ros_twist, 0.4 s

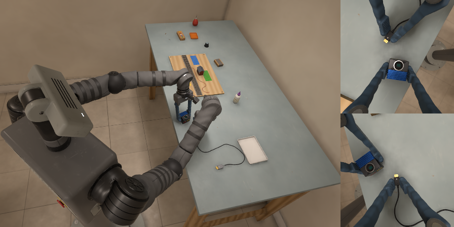R 640 -174 33, 18 18 -97, 71 -70 0, 14. L 641 -72 25, -8 -24 -97, -94 33 0, 48. Camera -88 -428 1060, 53 32 -79, 61 -78 9

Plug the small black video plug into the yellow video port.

right_twist: {linear: {x: -0.015, y: 0.033, z: -0.009}, angular: {x: 0.01, y: -0.01, z: 0.74}}
right_gripper: {position: 0.000}
left_twist: {linear: {x: 0.000, y: 0.000, z: 0.000}, angular: {x: 0.00, y: 0.00, z: 0.00}}
left_gripper: {position: 0.038}
